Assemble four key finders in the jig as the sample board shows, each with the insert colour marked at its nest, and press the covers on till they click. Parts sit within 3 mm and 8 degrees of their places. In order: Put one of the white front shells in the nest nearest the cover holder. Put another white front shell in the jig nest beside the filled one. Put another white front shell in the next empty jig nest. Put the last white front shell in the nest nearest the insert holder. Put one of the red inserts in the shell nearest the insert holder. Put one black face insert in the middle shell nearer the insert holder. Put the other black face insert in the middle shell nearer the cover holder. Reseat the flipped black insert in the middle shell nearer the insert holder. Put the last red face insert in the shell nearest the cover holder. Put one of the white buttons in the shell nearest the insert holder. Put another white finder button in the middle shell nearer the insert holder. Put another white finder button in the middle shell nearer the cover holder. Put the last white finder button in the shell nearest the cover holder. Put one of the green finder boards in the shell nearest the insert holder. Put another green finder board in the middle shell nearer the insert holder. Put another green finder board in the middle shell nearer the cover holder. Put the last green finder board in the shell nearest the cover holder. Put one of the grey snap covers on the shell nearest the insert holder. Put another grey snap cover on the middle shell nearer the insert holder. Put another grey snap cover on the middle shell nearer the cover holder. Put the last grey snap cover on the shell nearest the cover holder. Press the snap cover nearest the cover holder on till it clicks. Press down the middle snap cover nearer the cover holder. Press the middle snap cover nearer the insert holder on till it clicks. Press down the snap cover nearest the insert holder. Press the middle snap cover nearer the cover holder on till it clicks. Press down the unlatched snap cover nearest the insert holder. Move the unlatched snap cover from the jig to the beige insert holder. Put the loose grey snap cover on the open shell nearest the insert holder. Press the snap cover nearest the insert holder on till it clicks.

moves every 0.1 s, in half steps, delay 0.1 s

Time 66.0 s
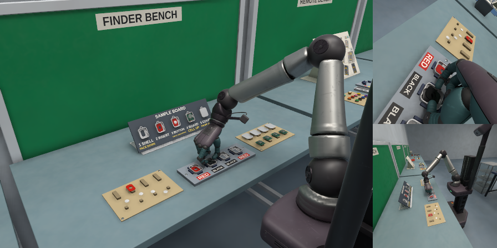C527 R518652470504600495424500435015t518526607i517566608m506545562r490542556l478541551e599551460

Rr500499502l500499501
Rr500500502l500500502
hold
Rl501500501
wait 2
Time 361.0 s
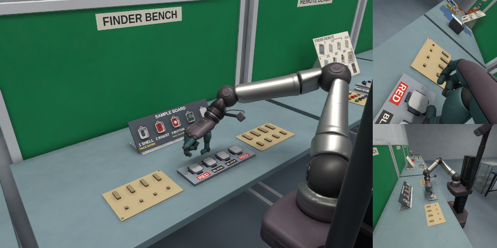C527 R505640462483598487422479441026t517519607i516575607m506543574r490540566l479539559e619576479

hold
hold
R498500498
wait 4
Rt504502501i500503502m500500501
Rt526515503i500519507m499499515r500499504l500500501
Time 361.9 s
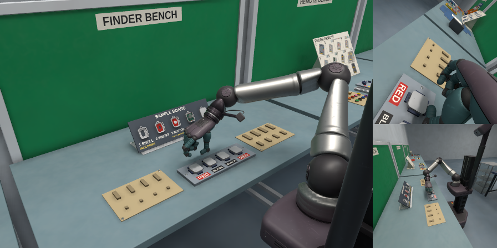C527 R505640462483598487422479441026t517519607i516575607m506543574r490540566l479539559e619576479

Rt545535497i501540507m498529545r498509534l500499513
Rt547554483i507556492m497581544r494550554l493522540
Rt524562469i510547483m499602514r492595533l482564537
Rt497554468i509526485m500577486r492595497l481578514
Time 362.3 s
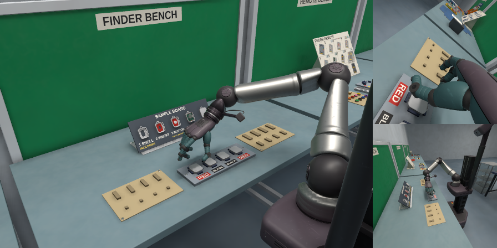C527 R505640462483598487422479441035t568560601i520626610m504594627r486564615l477546589e619576479

R502498498t485533479i505510491m501534482r499558477l486561487
Rt491512492i500499501m501507494l496526485
Rt495495506i494478518m500479513r502496503l499507495
Rt494479513i490448528m499432515r502451521l503480512
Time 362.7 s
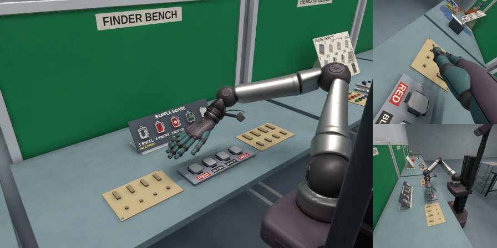C527 R505640461483598487422479441026t560602574i525639603m504647608r483643599l459620588e619576479

Rt483465513i493423520m501404483r505409502l511438511
Rt471456503i497432506m502423455r507411463l517422481
Rt472463495m503464454r506448451l514444459
Rt480477494i501483496r503486467l509479462
